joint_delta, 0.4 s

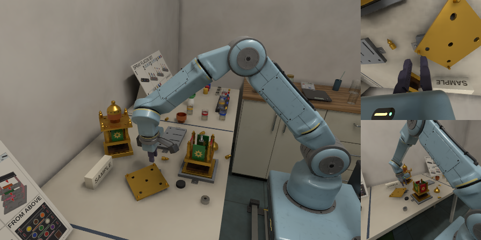R joints -6 40 8 91 -35 62 8, 607 76 74, -1 -17 -99, 2 99 -17, 19. Torso joints 507. Base. Camera 347 724 590, 22 -86 -46, -96 -26 3

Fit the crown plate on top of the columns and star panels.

R500503499503501491505500 B500500500
